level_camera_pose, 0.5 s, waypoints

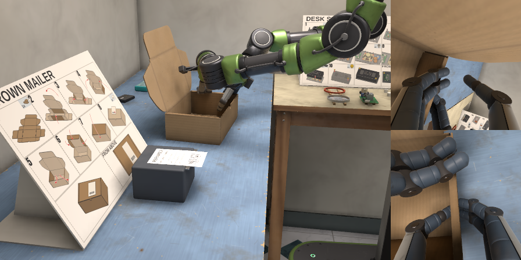R 79 419 1320, -46 88 14, 28 0 96, 3, tips 0 -10 141, 12 11 145, -12 11 145. L 19 345 1350, -12 62 78, -8 -79 61, 24, tips 0 23 145, 12 -20 146, -12 -17 146. Base. Camera 1252, 0 35 94, 100 1 0
R520605580454588514528500596003t500500500i500500500m500500500 L505586587488562578492421561024t500500500i500500500m500500500 B500500500

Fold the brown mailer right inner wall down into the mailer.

R519607580455589513527500596010t500496501i500504500m500504500 L506581581487567573495426567022t500496500i500499501m500495502
